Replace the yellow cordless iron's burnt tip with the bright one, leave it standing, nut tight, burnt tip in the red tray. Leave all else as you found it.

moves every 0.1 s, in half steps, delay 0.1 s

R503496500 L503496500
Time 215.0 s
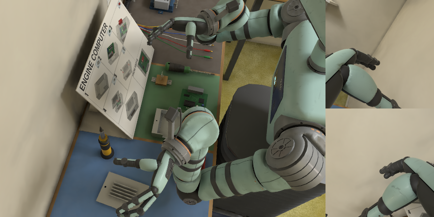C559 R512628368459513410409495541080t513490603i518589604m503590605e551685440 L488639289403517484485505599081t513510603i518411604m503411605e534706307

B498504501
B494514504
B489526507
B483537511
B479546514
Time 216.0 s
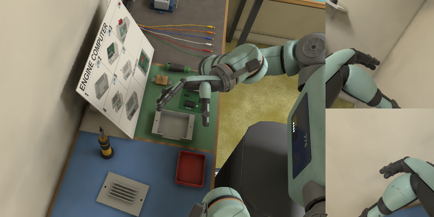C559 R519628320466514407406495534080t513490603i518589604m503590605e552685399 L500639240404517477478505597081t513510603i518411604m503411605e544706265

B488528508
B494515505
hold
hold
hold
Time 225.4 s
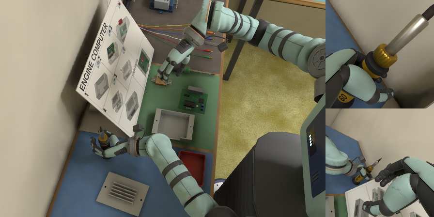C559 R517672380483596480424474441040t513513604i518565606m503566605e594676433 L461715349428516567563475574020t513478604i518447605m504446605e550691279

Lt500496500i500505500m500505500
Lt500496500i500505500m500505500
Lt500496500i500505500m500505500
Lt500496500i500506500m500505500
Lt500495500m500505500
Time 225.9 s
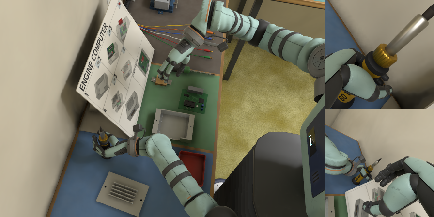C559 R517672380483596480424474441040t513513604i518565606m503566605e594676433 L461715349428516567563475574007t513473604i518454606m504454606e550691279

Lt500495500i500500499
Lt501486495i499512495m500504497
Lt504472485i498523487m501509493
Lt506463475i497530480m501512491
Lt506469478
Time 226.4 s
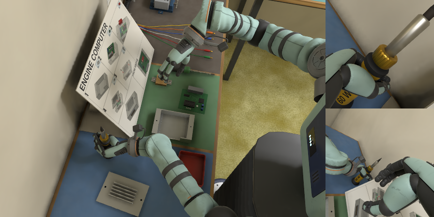C559 R517672380483596480424474441040t513513604i518565606m503566605e594676433 L460715349428516567563475574000t513464602i518459605m504460603e550691279

L502498496t507471481i497525483m500510494
Li497522485
hold
Lm501511494
L507484492i497523485
L515458486
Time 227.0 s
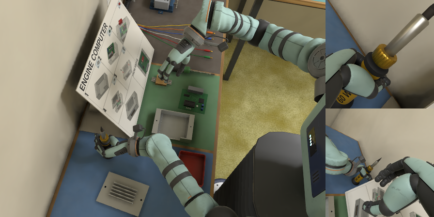C559 R517672380483596480424474441040t513513604i518565606m503566605e594676433 L461715349428516567563475574000t511461601i518463603m504461603e550691279

R502498486496510501500 L528438484501506504500t508471481i497523484
R505498466488528504500 L545432487500512510500i497524483
R508500447483542507500e502540476 L565438494500524520500
R507502435479550508500e494552462 L591454505501538532500t508471480i497523484e518532424
R506502431474556509500e485558446 L605468514501548539500
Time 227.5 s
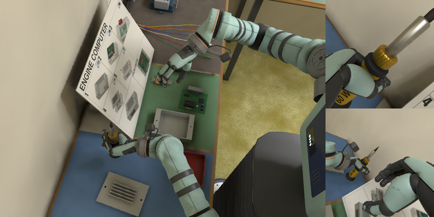C559 R517672373476594476415468458040t513513604i518565606m503566605e595681430 L471701346434512574572480567000t511461601i517464603m503462603e552697266

R504502428473558510500e475562429 L610478521501554542500
R504502428473558510500e467566408 L603484521501552539500
R505500429473558510500e464568385 L585488517501544532500
R504498435476554511500 L556492511501530522500
R503500440479548508500 L526496505
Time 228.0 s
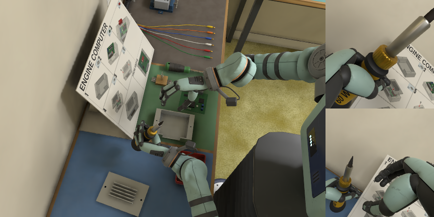C559 R518673354454584472411457517040t513513604i518565606m503566605e588698408 L498695352471494595595510530000t511461601i517464603m503462603e558703249

R505500456485534506500 L508496501
L503496500500502500500
hold
R501498502500500500500
hold
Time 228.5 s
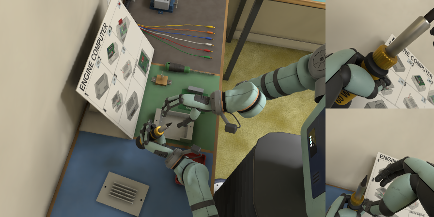C559 R518674345443579476421456543040t513513604i518565606m503566605e586705389 L502694352477492597596513524000t511461601i517464603m503462603e558703248

hold
hold
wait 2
Lt509471481i497524483
L503498500
hold
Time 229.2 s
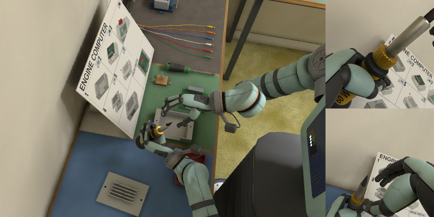C559 R518674345443579476421456543040t513513604i518565606m503566605e586705389 L502694352477493597596513524000t511461601i517464603m503462603e558703247

hold
R489516496499500498500i500499500m500499500
R477534492t500505500i500496500m500498500
R472542489496500498500t500501500i500499500e504494529
R472542489493500498500t500501500
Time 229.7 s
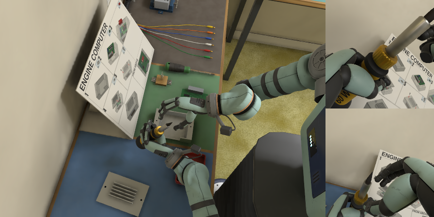C559 R515678344444579475421457544038t513514604i518564606m503565605e586705391 L502695353477493597596513524000t511461601i517463603m503462603e558703248

R480532490490512500500
R490520493487526502500t500502500i500498500m500498500
R498508494484536505500t500506499i500495499m500498499
R502500496485538506500t500501500i500497500m500498500
R505498496491522504500t500506500i500494500m500493500
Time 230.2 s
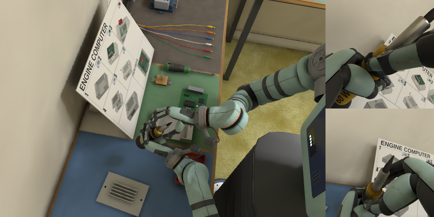C559 R509686342439576477430463561033t513517604i518562605m504563605e589708385 L502695353477493597596513524000t511461601i517463603m503462603e558703248

Rt500508500m500490500
R501498502500502500500t500503500i500494500m500495500 L501496502
R501496502t500503500i500495500m500495500
Rt501510497i500492497m500496498
Rt503524491i499485494m500492496
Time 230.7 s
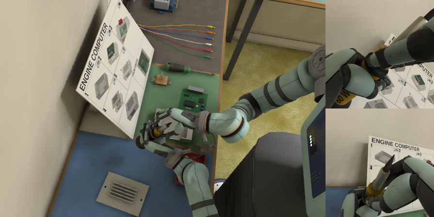C559 R509686342435574480438464570022t513521604i518556606m504556606e590709379 L502695353477493597596513524000t511461601i517464603m503462603e558703248

Rt504534484i499479490m500488494
Rt504532485i499479491 Lt510471481i497525482
Rt504532485i499478491m501486494
R503498500502496499500e494496515
R501496502510476497500
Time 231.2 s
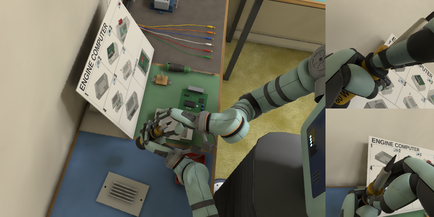C559 R510686342435574481438464570019t512524604i517555605m503556605e590709379 L502695352477493597596513524000t511461601i517464603m503462603e558703248

R498496501518456494500t505531486m501490496
R500496503521448495500t504530486m500491497e482464593
R501496502521450495500t502530487i503478492m500493499
R501496502512470496500t500529487i504479492
R502496499503490498500t499528488i504479492m501495499
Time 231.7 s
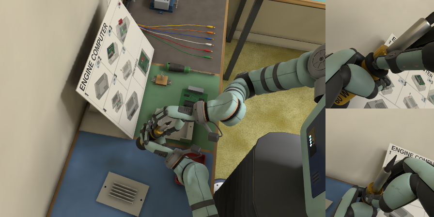C559 R509686342448580472416458536017t516524604i513555605m503552603e586702399 L502695353477492597596513524000t511461601i517464603m503462603e558703248

Rt498526489i503480492m501496499
Rt500524490i498482493
R502498499500498500500t502521492i498484494m501496499
R500498500504488499500
R500498500508478497500t503517494i499486495m501497500
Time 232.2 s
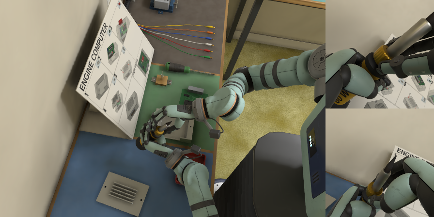C559 R509686342450582471414459531017t511525604i518555605m503553604e585700401 L502695352477492597596513524000t511461601i517464603m503462603e558703247

R502498499506484498500t503519493i499485495m501496500
Rt502518494i499486495m500497500
Rt503522492i498483494m500496500
Rt503525490i498481493m500495499
R500498497502496499500t503522492i498483494
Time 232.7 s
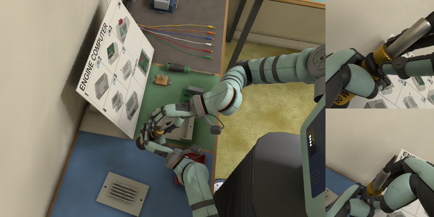C559 R509686343454584469411459520017t512524604i519555605m503553604e584697406 L502695353477492597596513524000t511461601i517464603m503462603e558703247

R499498498508478497500t502517494i499486495m501497500e490466537 Lt511471481i497525481
R499498498516458495500t502513496i498489497m501499501
R499498498527438493500t502511497i499491497m501500501
R498498497534424489500t501509498m500501502
R498496497533422488500i499492497
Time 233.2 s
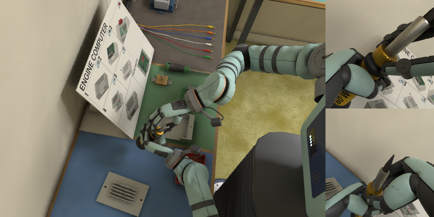C559 R509686342467589469409462487018t512524604i518556606m503554604e581685417 L502695352477492597596513524000t511461601i517464603m503462603e559703248

R498496497530424490500t501511497i499490497m500499501e463414525
R499498496532424489500t502514495i499488496m500497500
R501498494534420489500t502516495i499487496e446442478
R500498493538412487500
R501500492540406487500t501517495i499485496m501496500
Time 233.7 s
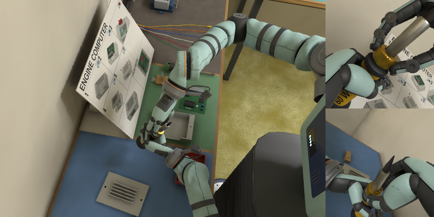C559 R509685342494599486442485420018t513524604i518556605m503554604e569662422 L502695353477492597596513524000t511461601i517464603m503462603e559704248

R503500490542402486500
R506500491542402486500
R507500492543402488500t501516494i500486495
R507502492544404489500t502514496i500488496m500498501
R508502494544406489500t502513497i499490497
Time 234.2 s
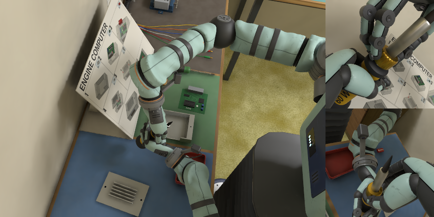C559 R509685342501597525530523408018t512524604i518555606m503554604e551647401 L502695353476492597596513524000t511461601i517464603m503462603e559704248

R508502497542410489500t502510498i499493498m500499501
R506502498536426491500t500504499i500498499m501500500
R506502501526446495500t499500500i501500500m500501500
R504500502515470496500t499499500i500501500m500502500
Rt499499499i500502500m500502500
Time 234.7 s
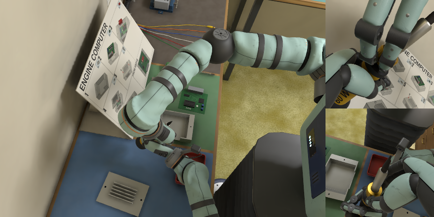C559 R509685341480585549584541464021t512522605i518556605m503554604e545638380 L502694353477492597596513524000t511461601i517464603m503462603e559703248

Rt500498499i500502500m500503500
Rt500495500i500506500m500507501
Rt500493500i500507500m500510501 Lt512471480i497525481
Rt501495501m500507501
hold
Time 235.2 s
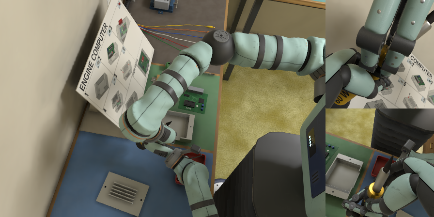C559 R509686342479584550586541469032t512517604i518562606m503561605e545637378 L502694353477492597596513524000t511461601i517464603m503462603e558703248

R503498500500502503500
R503496500496516505500 L501496502501502502500
R503496500492536509500 L502494503505502504500
R501496502481560511500 L502494503506502505500
R498494504468576514500 L502494503505504504500
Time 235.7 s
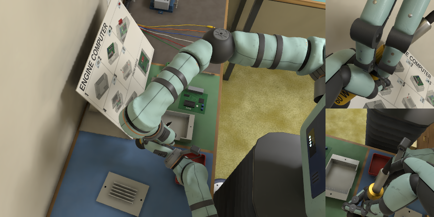C559 R509685341482585550579543456037t513514605i518565606m503564605e545638381 L502694353478490597596514523000t511461601i517464603m503462602e559704248

R499494506474556509500 L502496503504502502500
R502496503490522503500
hold
hold
R502498499
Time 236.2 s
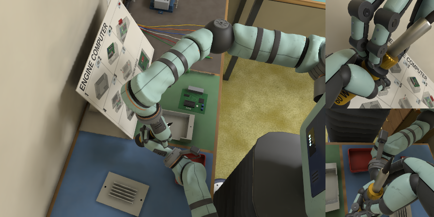C559 R509685342494591540552537423037t513514605i518565606m503564605e547641392 L502694353479487597596515522000t511461601i517464603m503462602e559704249

hold
hold
R504498502
R504498502
hold
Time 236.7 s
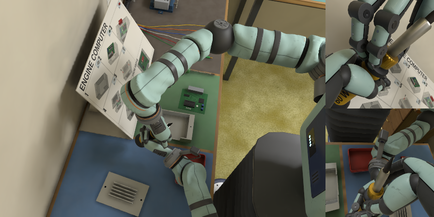C559 R509685342494591540553537424037t513514605i518565606m503564605e547641392 L502694353479487597596515523000t511461601i517464603m503462602e559704249

hold
R501496502482538509500
R501496504464578515500
R503496510456592515500
R503496510456592515500
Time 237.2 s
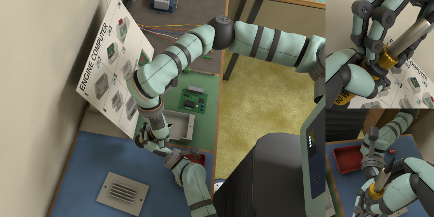C559 R509686342499596529526528408037t513514605i518565606m503564605e551645401 L502694353479487597596515522000t511461601i517464603m503462602e559704249

R503496508457592517500
R504496505457592517500
R504496502459584515500e563548555
R506498501462576513500
R506500501467570512500
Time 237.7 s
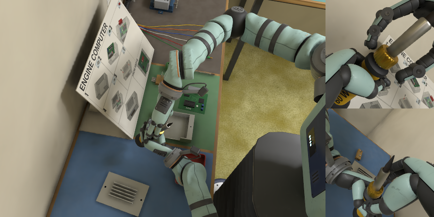C559 R509685343493599491443488419037t513514605i518565606m503564605e568657423 L502694353480487597596515522000t511461601i517464603m503462602e559704249

R506500501470566513500t500502500i500497500m500497500e534564502
R504500499470568513500
R504500499467574512500 Lt513471480i497526480
R506500498464582515500
R506500498462586516500t500504500i500496500m500498500
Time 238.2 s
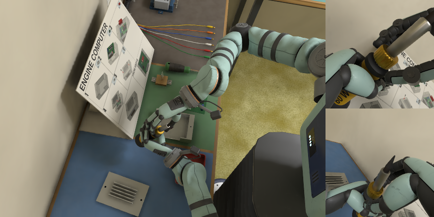C559 R509686343469591473410463479033t513516605i518562606m503562605e578676422 L502694353479487597596515522000t511461601i517464603m503462602e559704249

R506500498462586516500t500506500i500494500m500495500
R506500495464584515500i500494500
R506500495471570511500t500506500i500496500m500495500
R505500494480550507500t500504499i500498499m501500500
R502500496491528504500t501508497i499495498m500499499
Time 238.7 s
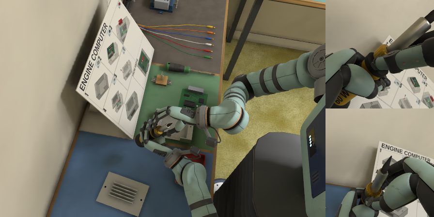C559 R510685343437575479431459559023t512521605i518556606m503557605e585704391 L502694353479487597596515522000t511461601i517464603m503462602e559704249

R502500499498508501500t502513496i499492497m500498499
R500498500510482497500t503513497i499491498e490484537
R498496501520460493500 L503496500
R498496504527440490500i500490497e476440612
R498496501535422487500
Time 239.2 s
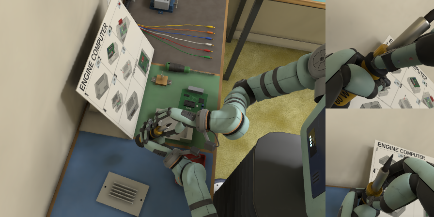C559 R509686342438576479429458556019t513523604i518556605m503555604e585704392 L502694353480487597596515522000t511461601i517464603m503463602e559704249

R497496500541412485500t501512497
R497496500543410483500
R499494498538416484500
R499494498534424485500
R499496498530430487500
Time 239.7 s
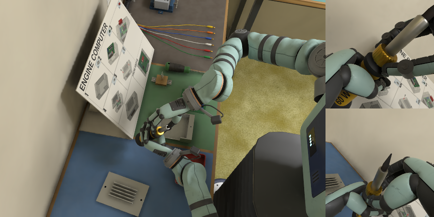C559 R509686342470592474411463474019t513524604i518556605m503555604e577675423 L502694353480486597596515522000t511461601i517464603m503463602e559704249

R498496497529432489500
R499496496530432487500
R499496496533428488500
R500498493536420485500e443464450
R501498492541412485500i499489497m501498500
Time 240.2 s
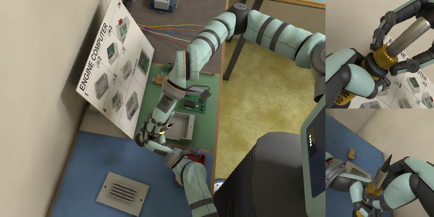C559 R509685343493599492446490416019t513524604i518557605m503555604e567653423 L502694353479486597596515523000t511461601i517464603m503463602e559704249

R503498490543406483500
R506500491543406483500
R507500492544408485500
R507500492544408485500
R508500494544410485500
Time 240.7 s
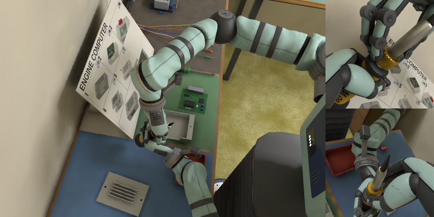C559 R509685342499595530531529409019t512524604i518556605m504554604e550642400 L502694353479486597596516523000t511461601i517465603m503463602e560704249

R508500497542414486500t501509498i499492498m500499500
R506500498533430488500t501503499i500498499m500499500 Lt514471480
R506500501524450492500t500499500i500501500m500501500
R504500502515474496500i500502500m500502500
R504498502504492499500t500499500i500502500m500503500
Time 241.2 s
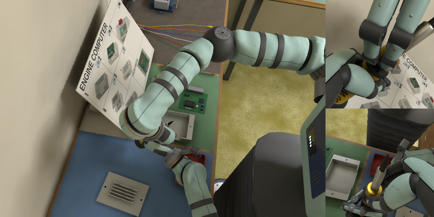C559 R509685342479583552583543465021t512522604i518557605m504554604e545635379 L502694353479486597596515523000t511461601i517464603m503463602e559704249

Rt500498500i500503500m500503500
Rt500494500i500506500m500506501
R503498500t501493500m500508501
Rt501495500m500505501
Rm500503501
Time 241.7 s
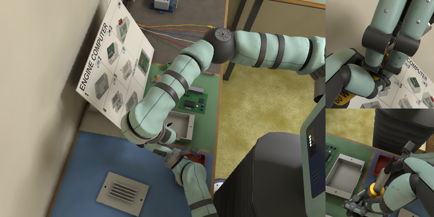C559 R509685342477582553584544469032t512517605i518562605m504561604e545635378 L502694353479487597596515523000t511461601i517464603m503463602e559704249

R504496499
hold
hold
hold
R503496500491520504500 Li497527479
R501496502479542508500
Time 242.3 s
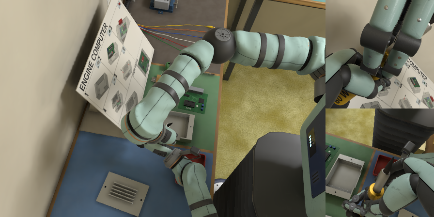C559 R509685342477582553584544469037t513515605i518564605m504564605e545635378 L502694353479487597596515523000t511461601i517464603m503463602e559704249

R499498506468564511500
R499496506461580511500
R500494507458590514500
R500496507456594515500
R500496507456594515500e554556600
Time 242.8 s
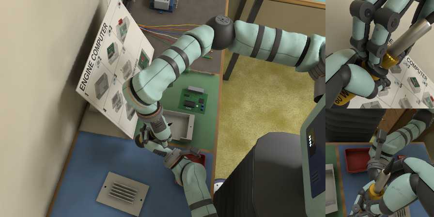C559 R509685342497594535541533415037t513515605i518564605m504564605e549641397 L502694353479487597596515522000t511461601i517465603m503463602e559704249

R502496506455594516500
R505498506455594516500
R505498506456592515500
R505496504460582513500
R506498501466572511500
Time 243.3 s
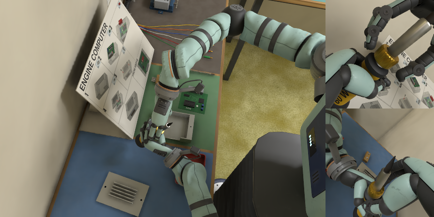C559 R509685343495600495453493412037t513515605i518564605m504564605e566653422 L502694353480487597596515522000t511461601i517465603m503463602e559704249

R506500501470566510500
R504500499471562511500t500502500i500498500m500498500e532564503
R504500499471564511500t500505500
R506500498468570511500t500502500
R506500498465580513500t500504500i500498500m500499500
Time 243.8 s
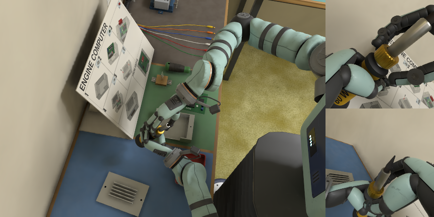C559 R510686343475593474413466463034t513516605i518562605m504563605e577667426 L502694353480487597596515522000t511461601i517465603m503463602e559704249

R506498498461588514500m500497500
R505498496461588514500t500505500i500496500m500495500
R505500496465584513500t500504500i500496500m500495500
R506502495471570511500t500504500i500496500m500495500
R506500495479554508500t500499500i500496500
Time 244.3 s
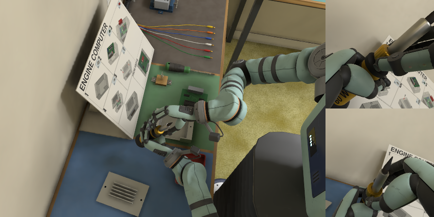C559 R510685343442578475423458547025t513521605i518559605m504558605e583699400 L502694353479487597596515523000t511461601i517465603m503463602e559704249

R503500498491530504500t500504499i500499500m500499500
R500500497500506500500t501510498i500496499m500499499
R500498500510480497500t501515496i500494498m500498498e487482540
R500496503518458494500t502513497
R497496502528438491500t501513496i499491498m500496499e475432618
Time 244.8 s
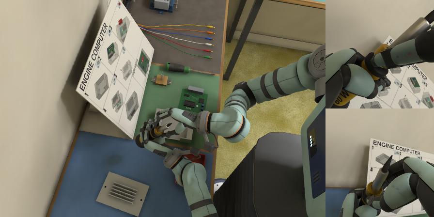C559 R510685342436574481434460564020t513524604i518557605m504555605e584704390 L502694353480487597596515522000t511461601i517465603m503463602e559704249

R497496500536422488500
R497496500541414485500
R497496500541410485500
R499494498536416485500
R499494498533424488500
